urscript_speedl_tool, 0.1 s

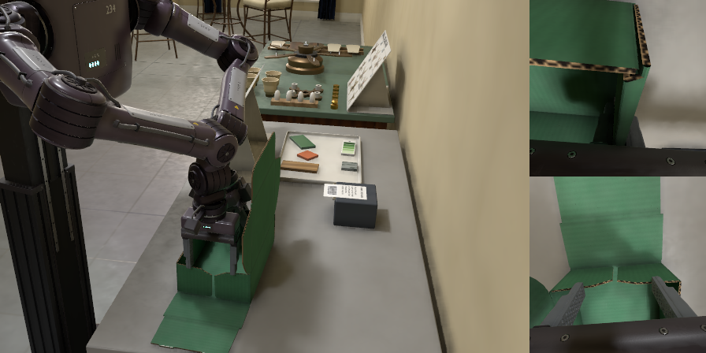R -96 680 973, 0 100 1, -98 0 21, 85. L -17 730 1206, 46 88 -9, 21 -1 98, 9. Base. Camera 1546, 1 44 90, 100 -2 0

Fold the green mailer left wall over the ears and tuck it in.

speedl(in_tool([-0.006, 0.002, -0.002, 0.00, 0.00, 0.00]), a=5) # right
rq_move(57) # right
speedl(in_tool([0.022, 0.004, 0.040, 0.00, 0.00, 0.00]), a=5) # left
rq_move(240) # left
set_base([0.000, 0.000, 0.00])
